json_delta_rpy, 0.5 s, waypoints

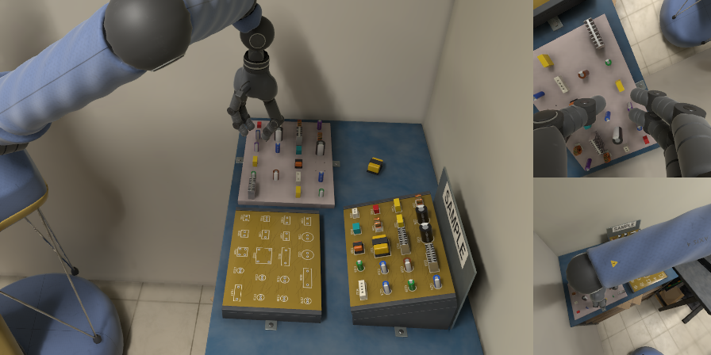R 582 -512 116, -2 3 -100, -20 98 3, 32, tips 0 -34 177, 15 20 178, -15 20 178. Base. Camera -195 -1270 928, 55 50 -67, 68 -73 0

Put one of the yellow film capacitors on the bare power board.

{"arm": {"position": {"x": -0.3, "y": -4.3, "z": -35.1}, "rotation": {"roll": -0.1, "pitch": -0.1, "yaw": 1.8}, "grip": 0.07, "thumb": {"thumb_x": 0.0, "thumb_y": 13.5, "thumb_z": 0.0}, "index": {"index_x": 0.0, "index_y": -3.9, "index_z": 0.0}, "middle": {"middle_x": 0.0, "middle_y": -3.9, "middle_z": 0.0}}, "base": {"forward": -0.1, "left": 0.1, "turn_left": 0.0}}
